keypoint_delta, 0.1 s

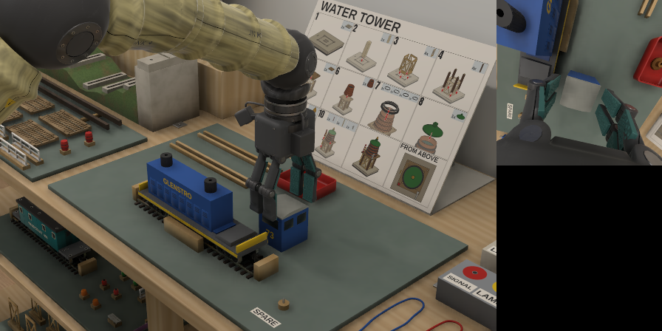R 51 648 1130, -1 100 0, 75 1 66, 74. Camera 734, 0 46 89, 100 1 0

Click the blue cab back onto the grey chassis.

R501525500
